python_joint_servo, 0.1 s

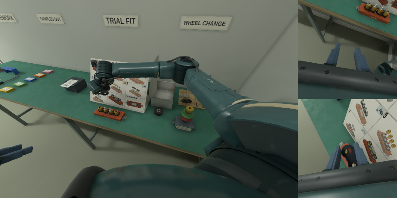R joints 87 22 -89 86 -123 60 48, 618 -7 177, 60 27 -75, 42 -91 1, 33. L joints 91 89 -102 126 -96 35 0, 436 283 146, 56 -44 -71, -61 -79 1, 36. Torso joints 394. Base. Head -29 42. Camera 103 -40 508, 65 -35 -67, -48 -88 0
right.servo_j([1.522, 0.380, -1.552, 1.508, -2.140, 1.046, 0.839])
right.gripper.move(0.033)
left.servo_j([1.581, 1.558, -1.789, 2.205, -1.681, 0.616, -0.002])
left.gripper.move(0.036)
torso.move(0.394)
base.move(0.000, 0.000, 0.000)
head.move(-0.498, 0.735)

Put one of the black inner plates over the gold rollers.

right.servo_j([1.420, 0.322, -1.594, 1.449, -2.307, 0.954, 0.926])
right.gripper.move(0.000)
left.servo_j([1.581, 1.558, -1.789, 2.204, -1.682, 0.615, -0.002])
head.move(-0.497, 0.735)
